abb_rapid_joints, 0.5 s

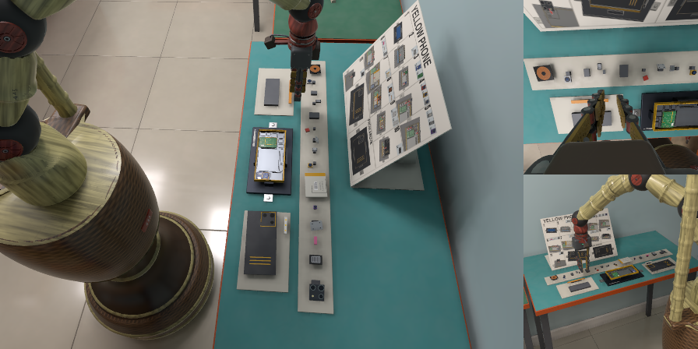R joints -40 33 25 74 -1 48 33, 549 428 74, 0 -1 -100, 13 -99 1, 25. Torso joints 178. Base. Camera 612 -294 835, -13 49 -86, 98 19 -3
MoveAbsJ [-39.7,33.1,24.7,74.0,-0.7,48.5,32.8], vmax, fine, tool0;
g_MoveTo 24.5;
Set_torso [177.9];
Set_base [0.0,0.0,0.0];

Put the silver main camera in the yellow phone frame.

MoveAbsJ [-44.7,46.9,18.8,58.6,-0.3,55.2,37.6], vmax, fine, tool0;
g_MoveTo 25.3;
